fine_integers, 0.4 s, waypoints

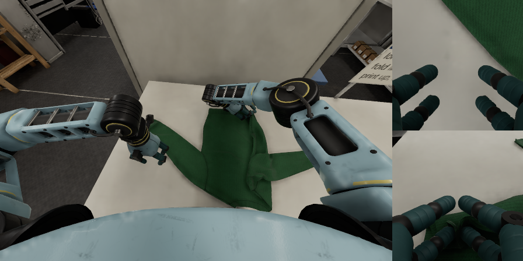R 536 -260 47, -5 -90 -44, -99 9 -6, 2, tips 19 -10 131, 19 9 131, -19 10 130, -19 -10 130. L 291 149 96, 0 0 -100, -10 -99 0, 39, tips 18 28 131, 19 -28 131, -19 -28 131, -19 28 131. Base. Head 0 57. Camera 123 1 527, 54 0 -84, 0 -100 0
53610,-26043,4730,14355,-16323,9672,192,1858,-961,13057,1857,851,13060,-1857,1026,12994,-1857,-1013,13002,29095,14913,9589,31360,-1625,-65,3937,1834,2804,13109,1857,-2753,13130,-1857,-2767,13127,-1857,2780,13096,0,0,0,-2,10005

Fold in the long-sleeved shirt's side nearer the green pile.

54010,-26096,4624,14424,-16409,9395,2432,1858,-2198,13110,1857,2158,13130,-1857,2185,13107,-1857,-2196,13113,29098,14902,9589,31354,-1625,-64,3968,1834,2820,13109,1857,-2705,13127,-1857,-2751,13126,-1857,2775,13095,1,20,0,-4,10005
